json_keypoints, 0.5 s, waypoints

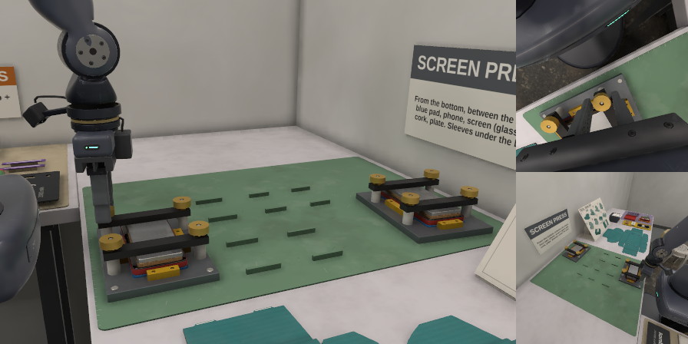R 268 18 62, 0 0 -100, 18 98 0, 34. Base. Camera 236 -635 320, 37 88 -31, 92 -38 1
{"arm": {"points": [267.9, 18.2, 181.9, 263.0, -8.5, 62.0, 272.9, 44.5, 61.9]}, "base": [0.0, 0.0, 0.000]}

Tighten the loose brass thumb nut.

{"arm": {"points": [268.0, 17.9, 182.5, 259.6, -2.2, 62.6, 276.3, 37.3, 62.5]}, "base": [-0.1, -0.2, 0.000]}
